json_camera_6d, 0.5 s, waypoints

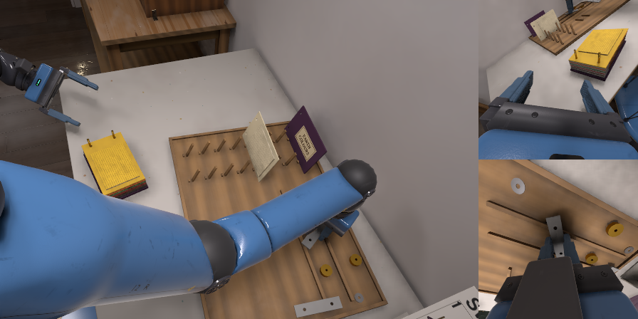R 186 166 807, -12 58 81, 76 58 -30, 23. L -399 -142 879, 86 42 28, -41 91 -9, 94. Base. Camera 758, 11 -57 -81
{"right": {"position": [0.186, 0.166, 0.807], "rotation": [0.640, -0.581, 0.504, 0.760, 0.576, -0.301], "gripper": 0.023}, "left": {"position": [-0.399, -0.142, 0.879], "rotation": [0.290, 0.032, -0.957, -0.410, 0.907, -0.094], "gripper": 0.094}, "base": [0.000, 0.000, 0.000]}

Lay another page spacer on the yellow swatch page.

{"right": {"position": [0.131, 0.109, 0.792], "rotation": [0.726, -0.481, 0.491, 0.680, 0.605, -0.414], "gripper": 0.000}, "left": {"position": [-0.399, -0.142, 0.879], "rotation": [0.290, 0.032, -0.957, -0.410, 0.907, -0.094], "gripper": 0.094}, "base": [0.000, 0.000, 0.000]}
